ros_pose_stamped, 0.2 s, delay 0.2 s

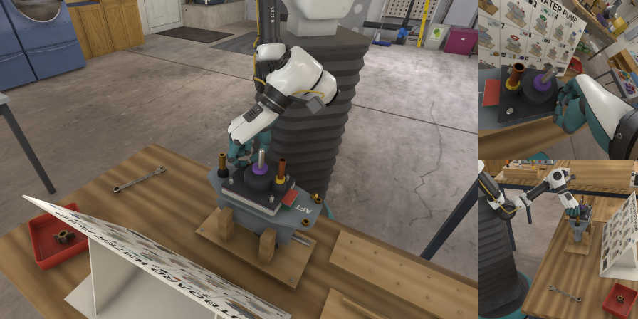R 443 -336 192, 0 0 -100, 17 -99 0, 2, tips 14 34 106, 18 58 109, 6 43 70, -9 40 62, -21 39 56. Base. Camera 892 -458 562, -77 18 -61, 21 98 1
pose: {position: {x: 0.4433, y: -0.3355, z: 0.1918}, orientation: {x: -0.996, y: -0.084, z: -0.002, w: 0.001}}
gripper: {position: 0.0016}
thumb: {thumb_x: 0.0141, thumb_y: 0.0343, thumb_z: 0.1062}
index: {index_x: 0.0182, index_y: 0.0584, index_z: 0.1086}
middle: {middle_x: 0.0062, middle_y: 0.0434, middle_z: 0.0698}
ring: {ring_x: -0.0094, ring_y: 0.0400, ring_z: 0.0621}
little: {little_x: -0.0209, little_y: 0.0394, little_z: 0.0564}
base: {forward: 0.0000, left: 0.0000, turn_left: 0.000}

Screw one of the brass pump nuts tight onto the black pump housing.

pose: {position: {x: 0.4438, y: -0.3368, z: 0.1902}, orientation: {x: -0.948, y: -0.318, z: -0.001, w: 0.001}}
gripper: {position: 0.0076}
thumb: {thumb_x: 0.0165, thumb_y: 0.0300, thumb_z: 0.1061}
index: {index_x: 0.0196, index_y: 0.0626, index_z: 0.1084}
middle: {middle_x: 0.0061, middle_y: 0.0434, middle_z: 0.0714}
ring: {ring_x: -0.0095, ring_y: 0.0401, ring_z: 0.0636}
little: {little_x: -0.0219, little_y: 0.0393, little_z: 0.0574}
